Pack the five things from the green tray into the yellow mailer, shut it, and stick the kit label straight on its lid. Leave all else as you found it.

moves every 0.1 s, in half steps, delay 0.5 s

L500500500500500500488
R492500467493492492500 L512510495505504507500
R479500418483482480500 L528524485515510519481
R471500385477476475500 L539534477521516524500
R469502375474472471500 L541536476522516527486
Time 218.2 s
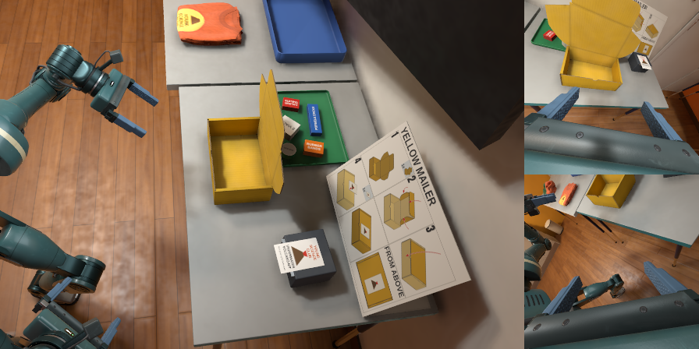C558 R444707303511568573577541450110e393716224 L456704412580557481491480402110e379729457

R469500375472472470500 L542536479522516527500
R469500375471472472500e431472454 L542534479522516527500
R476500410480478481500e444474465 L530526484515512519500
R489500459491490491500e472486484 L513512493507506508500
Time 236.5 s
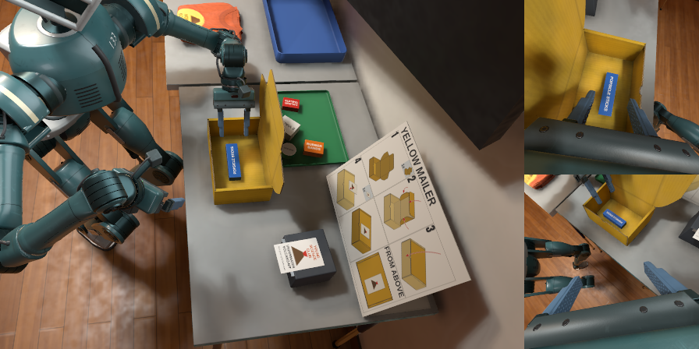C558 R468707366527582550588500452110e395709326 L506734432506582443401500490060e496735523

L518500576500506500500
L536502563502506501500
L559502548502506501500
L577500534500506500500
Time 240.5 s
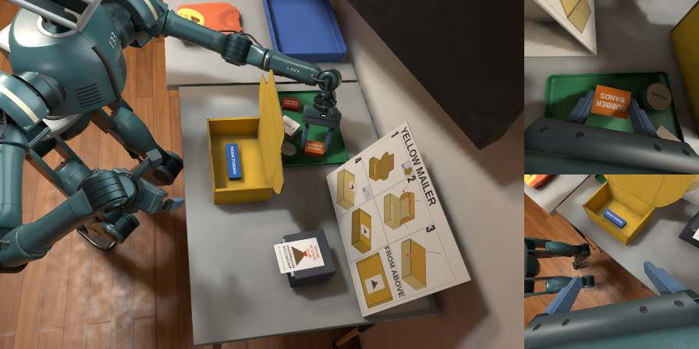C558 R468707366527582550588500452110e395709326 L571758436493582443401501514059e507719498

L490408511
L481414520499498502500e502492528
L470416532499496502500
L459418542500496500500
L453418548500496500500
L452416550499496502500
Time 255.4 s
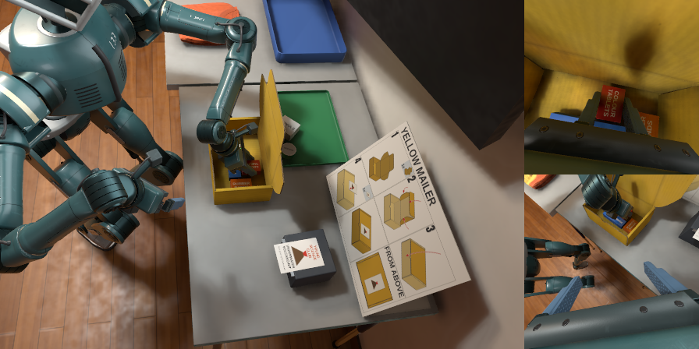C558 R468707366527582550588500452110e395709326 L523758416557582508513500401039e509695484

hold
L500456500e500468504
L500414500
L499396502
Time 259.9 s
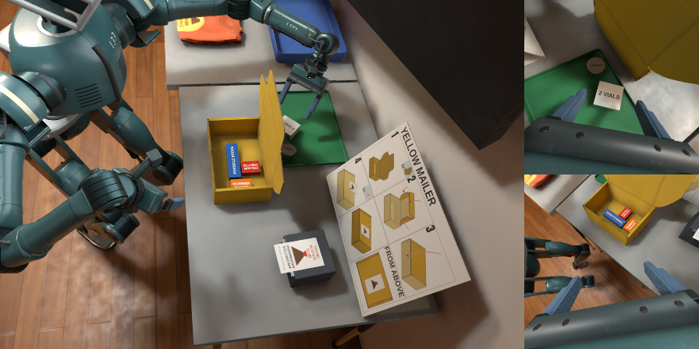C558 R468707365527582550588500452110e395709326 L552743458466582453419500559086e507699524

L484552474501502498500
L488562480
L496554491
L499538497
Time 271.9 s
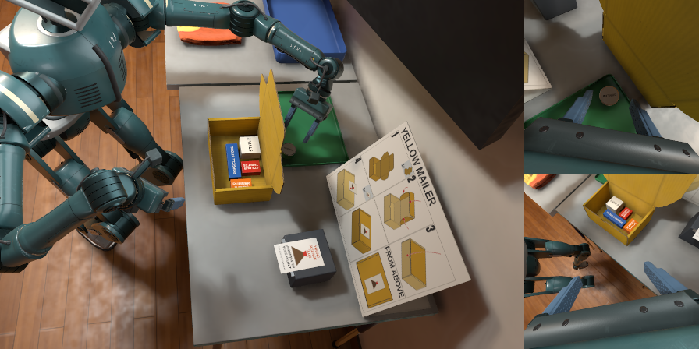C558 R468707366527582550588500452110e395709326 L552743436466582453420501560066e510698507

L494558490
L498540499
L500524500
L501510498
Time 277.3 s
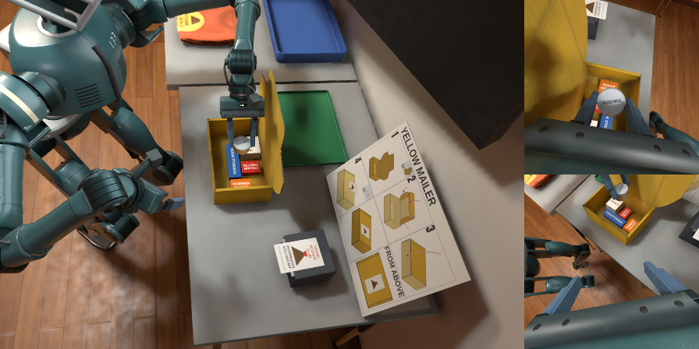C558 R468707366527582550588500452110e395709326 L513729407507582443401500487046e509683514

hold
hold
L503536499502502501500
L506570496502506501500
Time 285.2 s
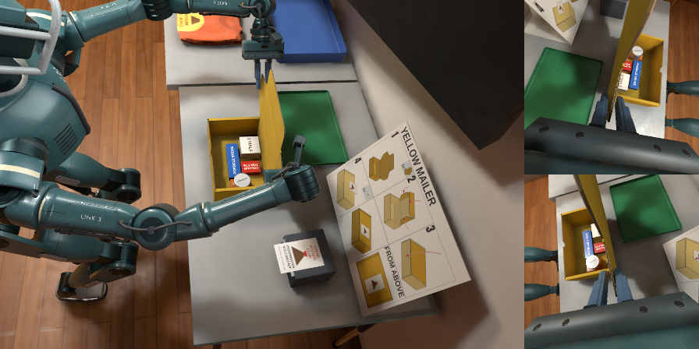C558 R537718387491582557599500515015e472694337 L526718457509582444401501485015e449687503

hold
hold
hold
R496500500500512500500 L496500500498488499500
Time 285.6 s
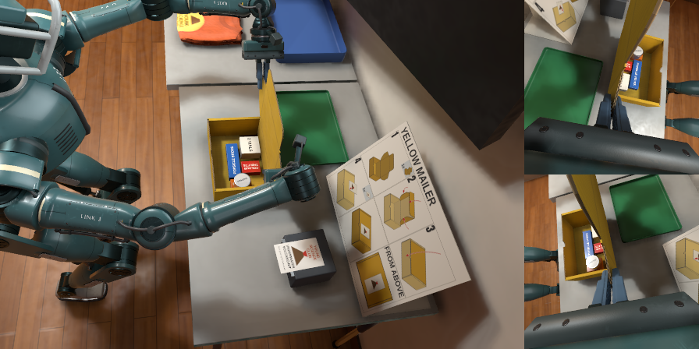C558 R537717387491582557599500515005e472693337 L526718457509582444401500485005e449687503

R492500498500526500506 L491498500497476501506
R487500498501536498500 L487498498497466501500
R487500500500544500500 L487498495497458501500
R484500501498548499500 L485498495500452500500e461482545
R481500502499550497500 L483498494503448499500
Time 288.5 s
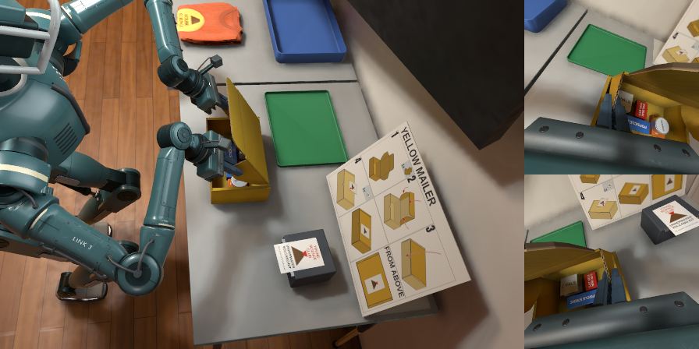C558 R513728393574567507505505400003e463711316 L505728445573567513523494403003e442674508

R497522501502498492500 L498520499502500492500
L500510500501500498500
hold
hold
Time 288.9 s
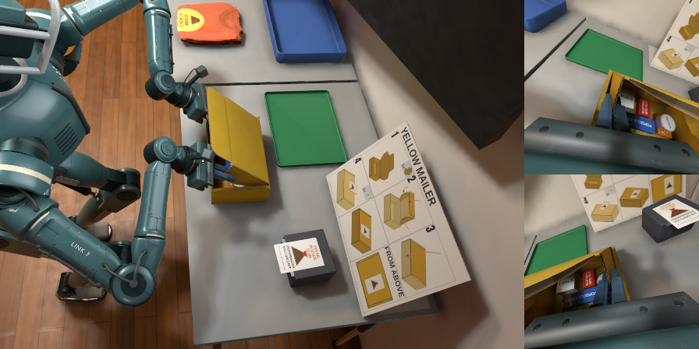C558 R509735392582556510507508401003e459717312 L501735444582556512521491403003e444679507

R502504501499498502490 L500502500499500502510
L501502498499500502509
hold
L502500501
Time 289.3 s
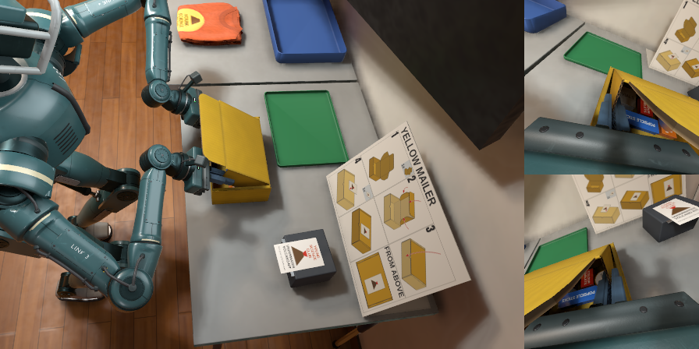C558 R509737392585552511508509401003e458719312 L501738444584552513520491402003e445681507

L502500501500500500512
hold
hold
hold
L494498499500500500506
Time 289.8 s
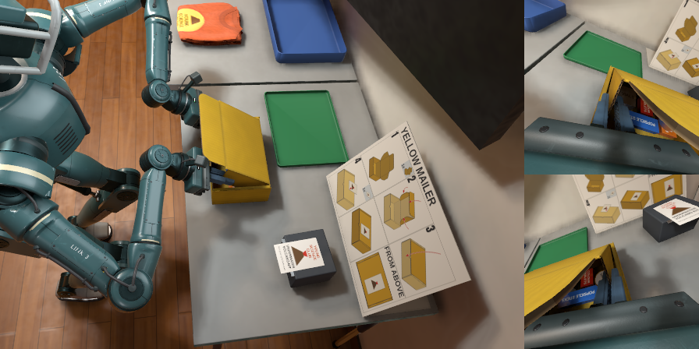C558 R509737392584552511508508401002e458719311 L501738444584553512520491403012e445681507

L458480495
L425464489e495476502
L434468489502504501500e494474499
L462482499502510505500
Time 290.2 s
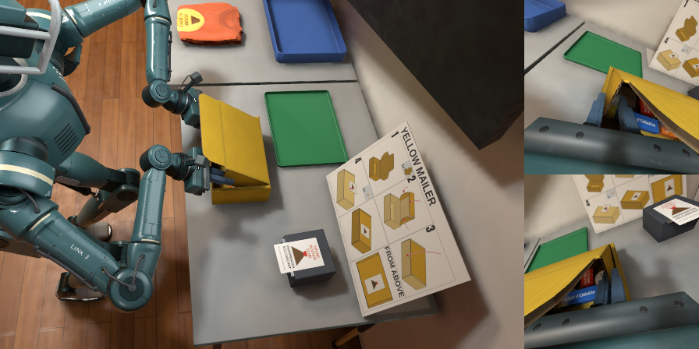C558 R509737392584552511508508401002e458719311 L501738444584553512520491403024e445681507

L485492526501520512500
L494494551501530516513
L505482565503538521500
L516464571504544522532e367480590
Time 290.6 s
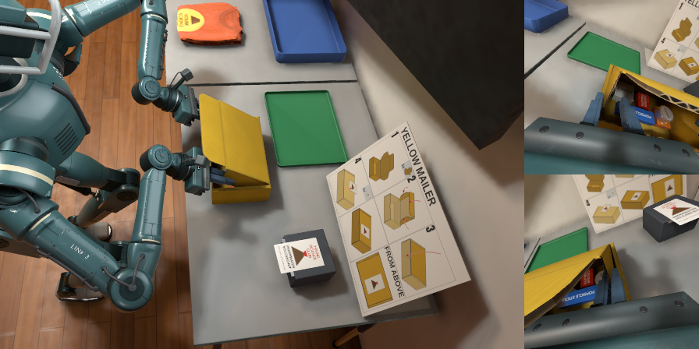C558 R509737392584552511508508401002e458719311 L491733442584553512520491402030e444678507

L520450557502548523500e388476558
L520442535500548522500e427480530
L520436514502550523540e470482507
L517426488503554526540e514488489
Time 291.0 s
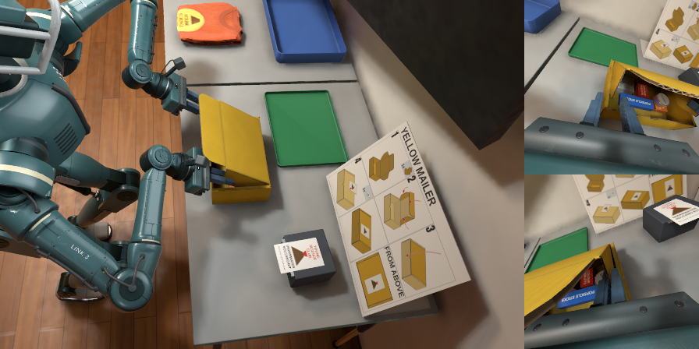C558 R509737392584552511508508401002e458719311 L487731449579561499503493400030e427676524

L514420464503560530540e551484470
L511426447502564532540e572474451
L508438435503562530539
L506460422502558528500
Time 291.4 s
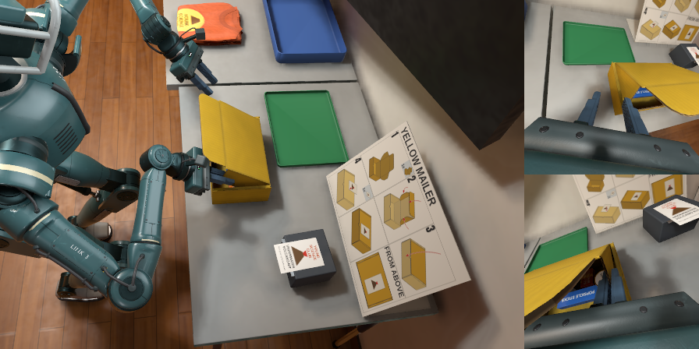C558 R509737392584552511508508401002e458719311 L492720460563574475471493405049e410672532

L505488411503554526500
L507512396503550526500
L507526385501548525500
L507532380502548523500
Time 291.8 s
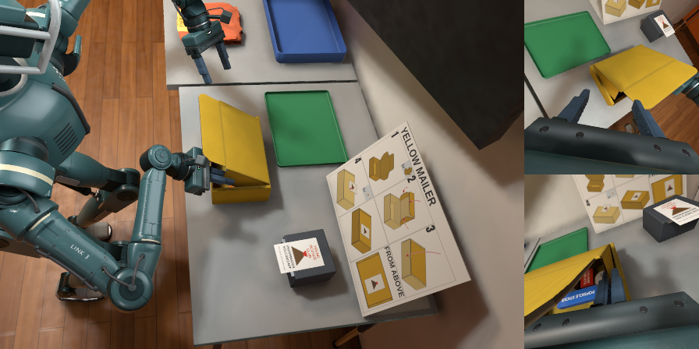C558 R509737392585552511508508401002e458719311 L495703452529585456435483425085e424667522

R502504501502500501511 L507532385502548523500
L503532396503544521500
R502502501501500503523 L498536414501534516500
L487544442500518509500
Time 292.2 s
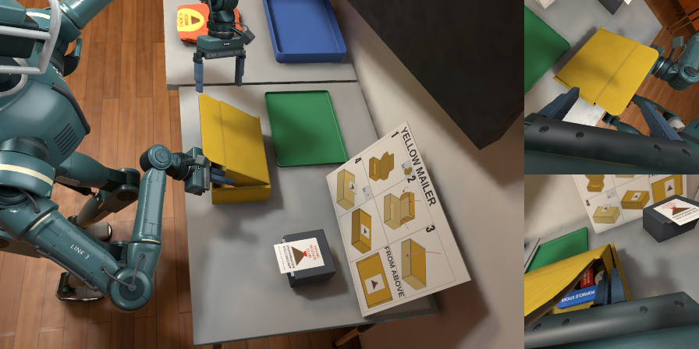C558 R509737392585552511508508401002e458719311 L496702431493588453416469455110e444667501

L481546466
L488530487
L497510496
hold
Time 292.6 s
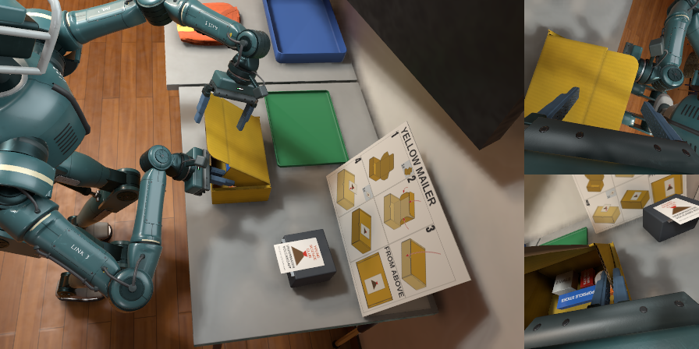C558 R509738392584553511508509401016e458719312 L497708408462585462412454485110e457675469

hold
R454480493499500497504 L500500500501498498500
R416460489
R427464490498496499500 L497498501
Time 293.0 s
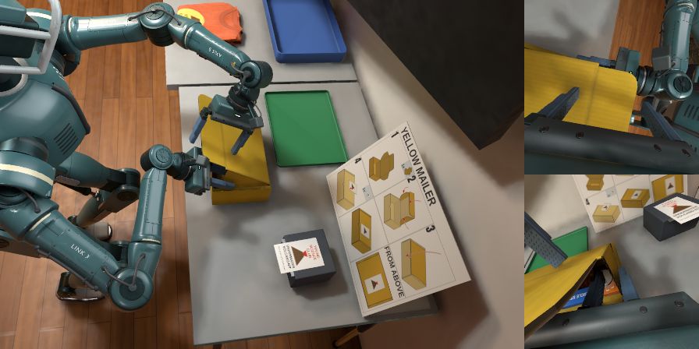C558 R509738393584553511508509401026e458719312 L494715402459584464413452489110e457677468

R461480489496492503500
R488492470491482504500
R506498452487470509507
R525502441480456512500
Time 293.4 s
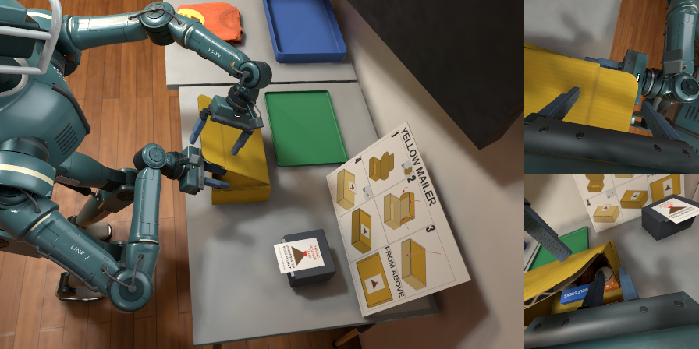C558 R500733391585552512508509401030e458719311 L494715401460584464412453488110e457677469

R535500444477444515510 L498502499501500498500
R537502458474440516500 L498504499
R536502478477438515511 L496504498499500497500e498492508
R537506498477438515500 L498506499
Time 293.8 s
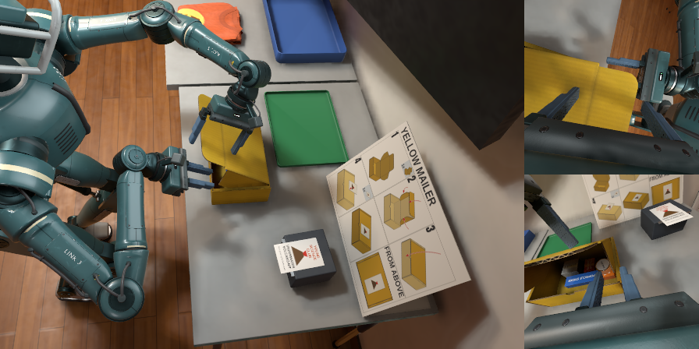C558 R496731385580556519521503402037e452714300 L494715402460584464412453488110e457677469

R535510511475438514512 L497506501501500498500
R531514518474438516500 L497506501501500498500
R529512519474438516513 L497506501501500498500
R526510520474436516500 L494510499501500494500
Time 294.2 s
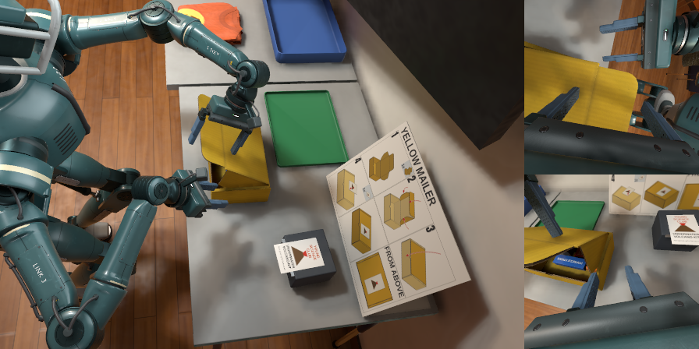C558 R504731376560570539561492421056e439705287 L493716401462585464412455488110e457676470

R524512519475436514512 L492516498503500490500
R524512519475438514500 L490518497501500489500
R526514520477442515503 L489518499501500489500
R517520529484460510500 L489518499501500489500
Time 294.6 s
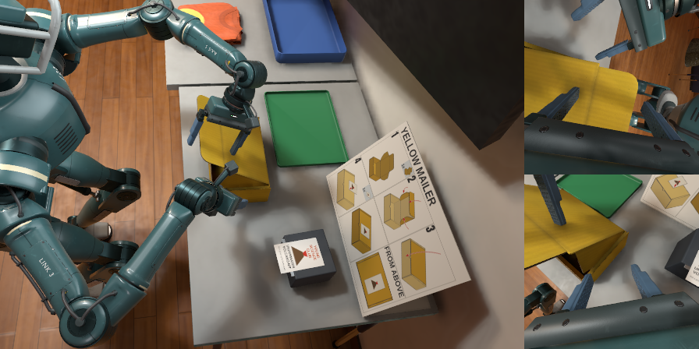C558 R511734379531583546590490458076e449703295 L493717401463586464411457488110e457675471

R505526534491480504500 L489516499503500490500
R501524525 L492510498501500494500
R500518513
R500510504
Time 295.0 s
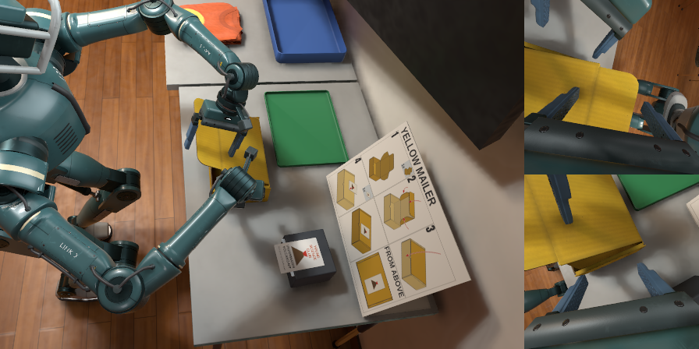C558 R516736384500593538600498504090e462701312 L491720401471589465407465487110e456674476

hold
hold
R501500498
R502500496
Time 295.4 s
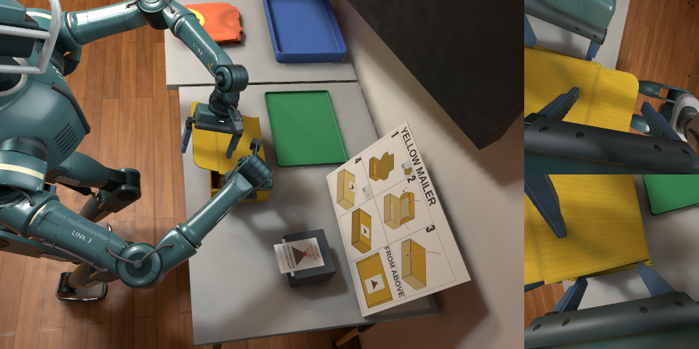C558 R517741389495594534599500513090e466702319 L489722401476591466405470487110e455674479

hold
hold
hold
R500504500
R500508500
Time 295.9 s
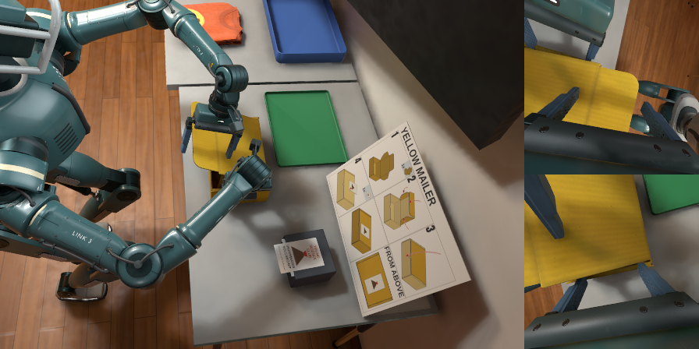C558 R517741389495594534599500513090e466702318 L489722401475591466406470487110e455674479

R501512498
R501514498
R500516500
R501522498
R501526498
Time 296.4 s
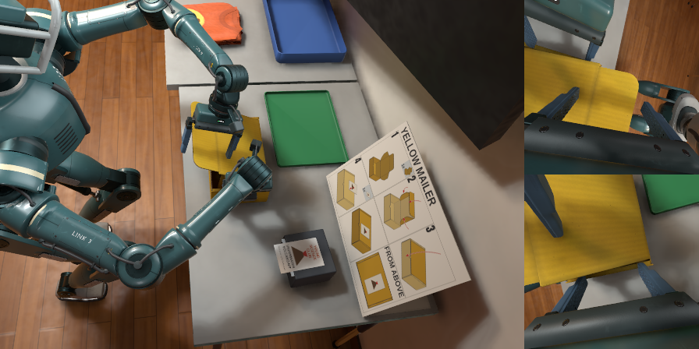C558 R517742389495594534599500513090e466702318 L489722401475591466406470487110e455674479

hold
hold
R501528498
R501534498
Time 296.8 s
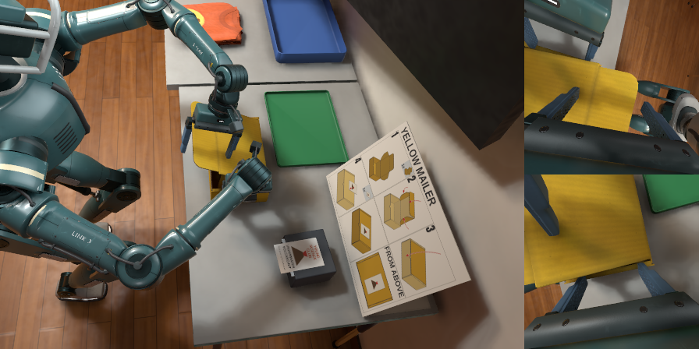C558 R517743389495594535599500513090e465703318 L489722401476591466406470487110e455674479

hold
R501536498
hold
hold
R501538498 L510508498499500506500
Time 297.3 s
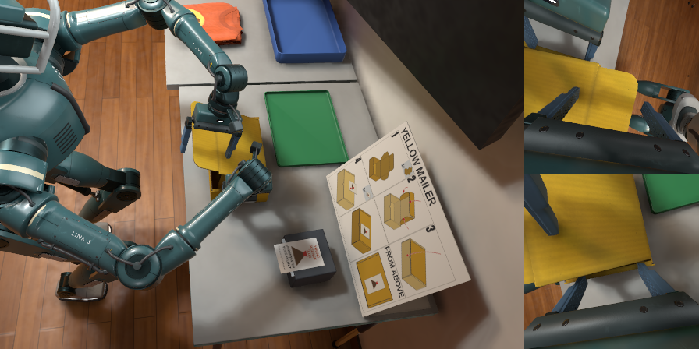C558 R517743389495593536599500513090e465703318 L489722401476591466405470487110e455674479

R501540498 L514512498500500509500
R501542498 L519516498499500511500
R501542498495500497500 L519518498500500509500
L512526499501500498500
L504532497503500486500
L501536498503500481500
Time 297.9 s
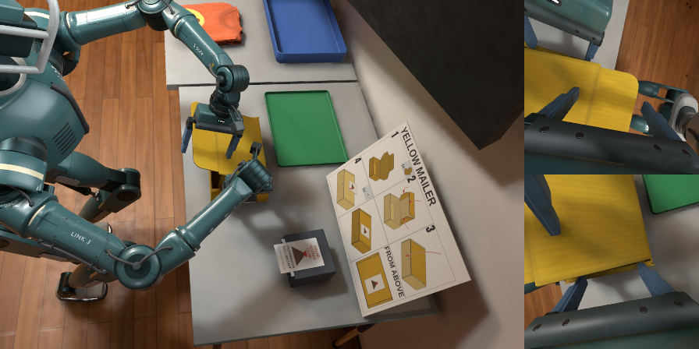C558 R517743389495593536599501513090e465703318 L490723401473590465406467487110e456675477

L503536499504498479500
L509532500502498479500
R501544498 L513526500501498480500
L517522502504500479500
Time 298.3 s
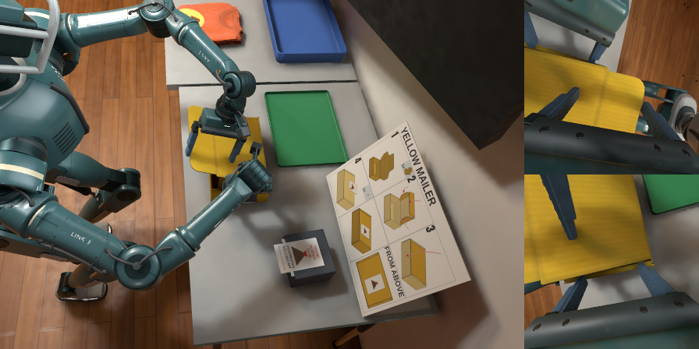C558 R517743389495593536599500513090e465703318 L492727401475591466406469487110e456677476

L517522502505500478500e493482505
L519524503504498475500
L520526501504498470500
L523526503505498467500
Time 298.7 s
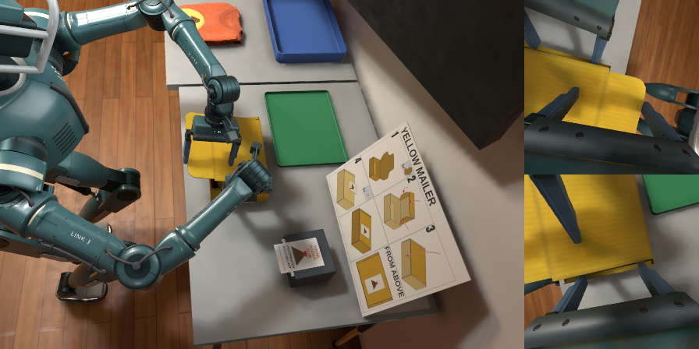C558 R517743389495593536599500513090e465703318 L491733400489594467402484487110e455676481

L526524502504496466500
L528514503502496470500
R498546499 L527504500501498476500
L530498502503498477500
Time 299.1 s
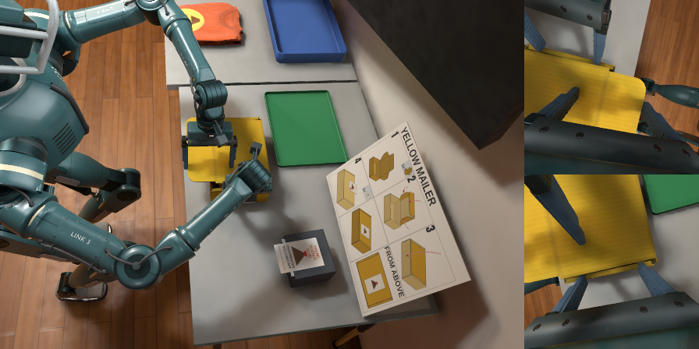C558 R517743389495593536599500513090e465704318 L491738401504595470401501487110e454672482

L532496503502496479500
L537488503
L539482502498496495500
L537482503498496499500
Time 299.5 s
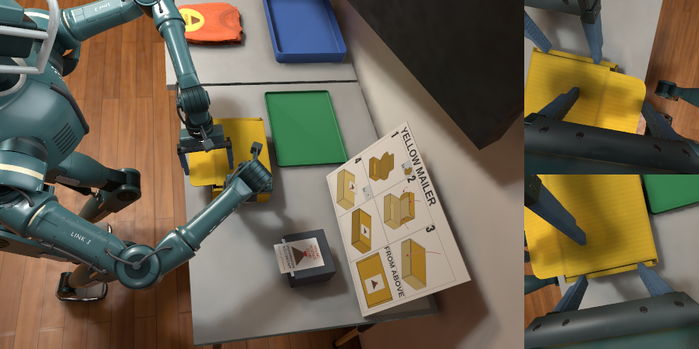C558 R517743389495593536599500512088e465704318 L492741401521594472402519488110e452668482

L541488503499496502500
L545496505498494504500
R496548500 L544506506496494507500
L546512507497494510500
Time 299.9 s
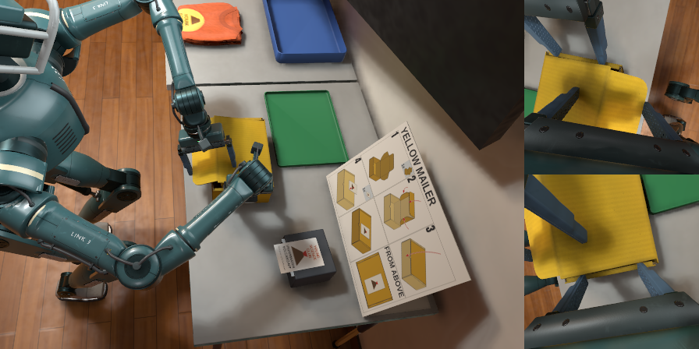C558 R518743389496593536599500512088e465704318 L495739401528592473404525489110e451666482

L544518506496494512500
L539524506497494514500
L531528505
L524526505497496514500
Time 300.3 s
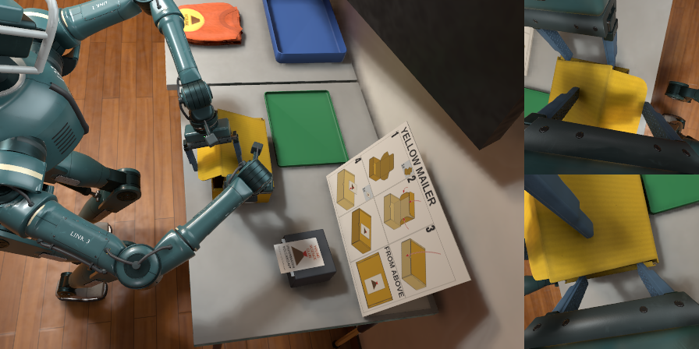C558 R518743389496593536599500512088e466704319 L499735402527592473404525489110e452667482

R496548498 L522524505496496516500
hold
L506518501
hold
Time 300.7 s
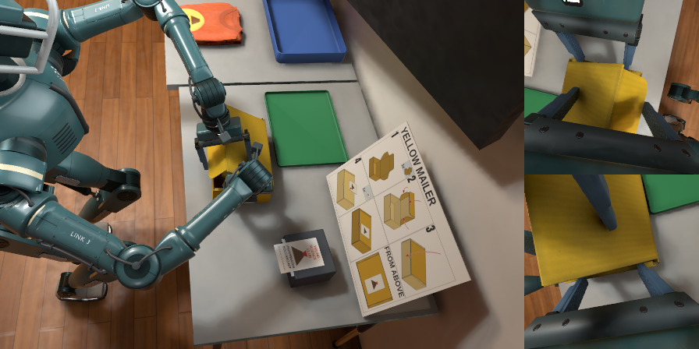C558 R518743389496593536599500512088e465704318 L506735402525593473403523488110e453670480

hold
L505508498501502498490
L508506497503506490490
L501504498503506490490e495484502
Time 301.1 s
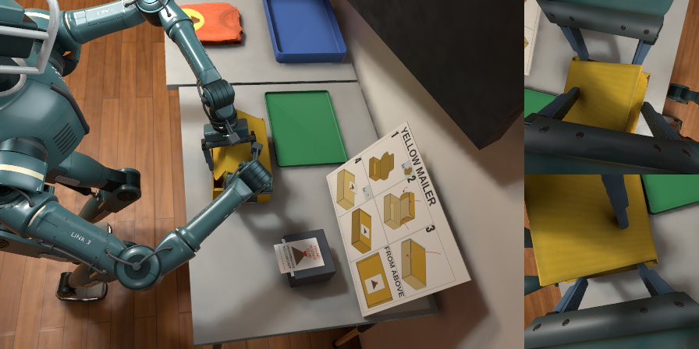C558 R518743389496593537599500512089e465704318 L508736403522593472403519487110e454673480

L492504498500502496490
L489504499498500504470
L490510497499500511490
L496512498499500515490
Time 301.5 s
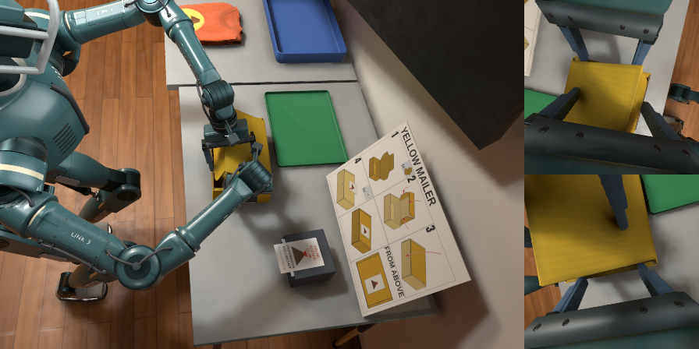C558 R518743389496593537599500512089e465704318 L509737403525593472403523489102e454672480

L492512498499500520489
L481508497498500517500
L469504495498500513492
L456500494500500509500
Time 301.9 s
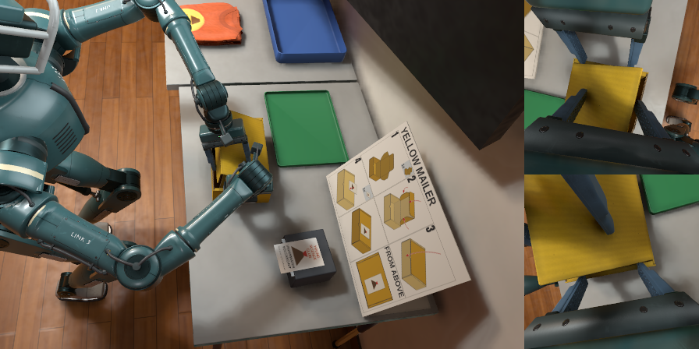C558 R518743389496593537599500512089e465704318 L507737402526592472404524490077e453670480

L454496493500500509500
L461494494499500511500
L470496496499502511500
L484498496
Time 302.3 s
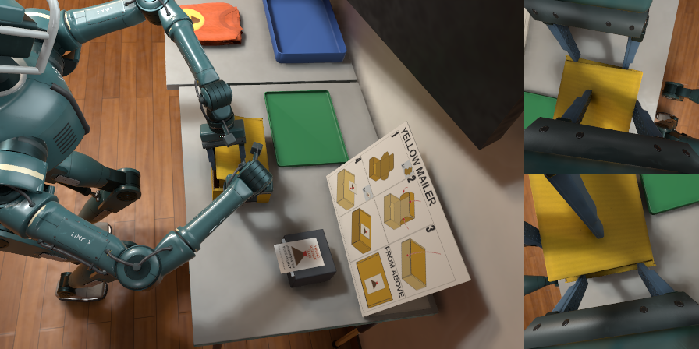C558 R518743389496593537599500512089e465704318 L503737402518594471402515489066e454671481

hold
L503502499499500502500
hold
hold
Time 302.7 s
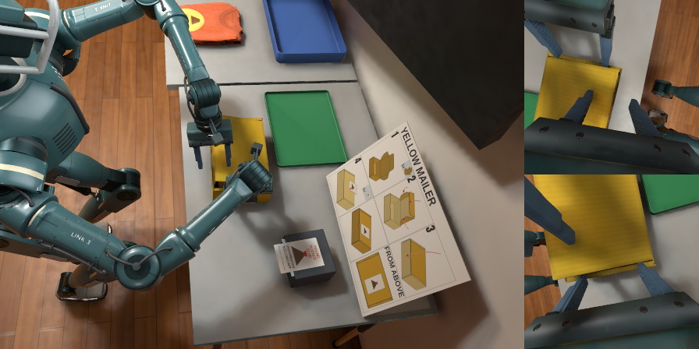C558 R518743389496593537599500512089e465704318 L494735401512595471401510490065e453669483

hold
L506504501
L508506502
L506506501
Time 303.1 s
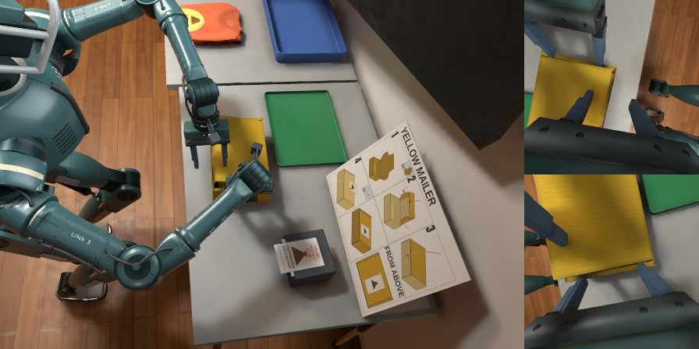C558 R518743389496593537599500512089e465704318 L493735401511595470401509490064e453669483

hold
hold
R499518493 L503508499
R500492487 L501514498
R501476485 L501520498501500503500
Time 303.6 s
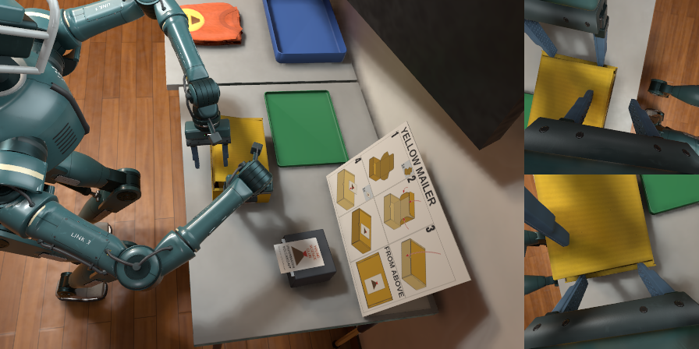C558 R518743389496593537599500512089e465704318 L494735401511595470401509490064e453670483

R502464487 L498524499500500504500
R501468489 L497528501499500506500
R501470489 L498532499499500506500
R501470489 L498526499499500506500
R501472489 L500520500499500506500
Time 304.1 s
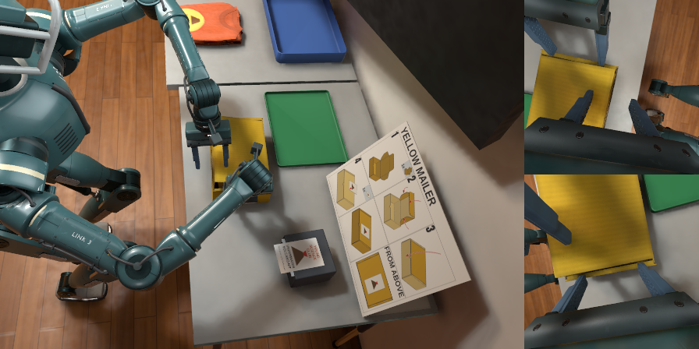C558 R518742387495594534599500513090e465702317 L494737401511595470401508490064e453671483

R501484494 L500514500
L500516500500500504500
hold
hold
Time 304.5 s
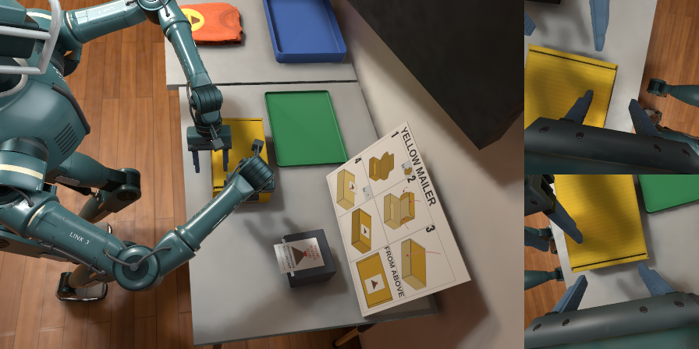C558 R518734384496594534599500513090e465699317 L493742401507595470401504490064e454674482

R503502499
hold
R501500498502502501492 L500510500
R502496492510514507500 L499480502
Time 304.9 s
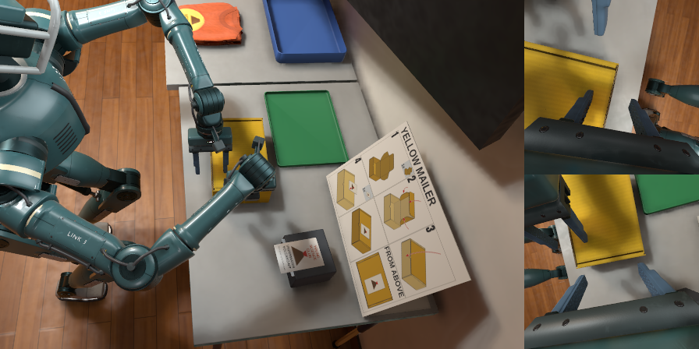C558 R518731383496594534599499513090e465698316 L493743401506595469401503490064e455675482

R505490480521528517485 L504446504501498503491e490472502
R506492465528538521500 L517434515496492500500e486468515
R507496454529542522490 L528450530490484497485
R509502455529544523500 L537472541487478498500
R509500460529544523491 L542482546486476497487
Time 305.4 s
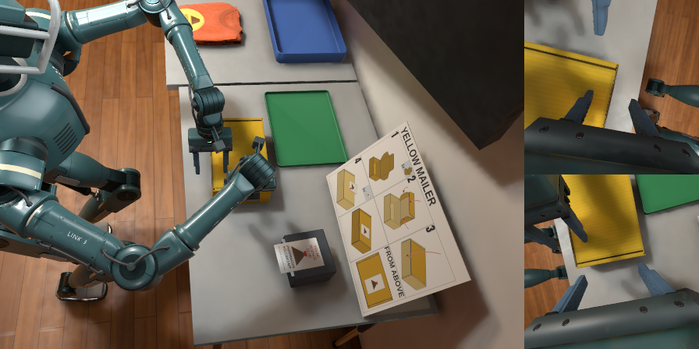C558 R518731383496594535599500511083e464698315 L493743401505595470401502490064e454674482

R509500460531542522500 L544486547487476495500
R510500458531542522490 L543488548488476496487
R512502454529544522500 L543488548488476496500
R512502454529544522490 L543488548487476495487
